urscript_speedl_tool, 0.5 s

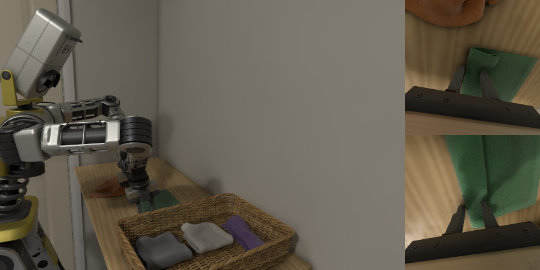R -189 512 937, 17 98 10, 86 -20 46, 34. L -266 511 1084, 17 98 9, 86 -19 47, 34. Base. Camera 532, 1 21 98, 100 -4 0

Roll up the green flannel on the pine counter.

speedl(in_tool([0.001, -0.006, 0.001, 0.00, 0.00, 0.00]), a=5) # right
rq_move(227) # right
speedl(in_tool([0.000, -0.004, 0.000, 0.00, 0.00, 0.00]), a=5) # left
rq_move(221) # left
set_base([0.000, 0.000, 0.000])
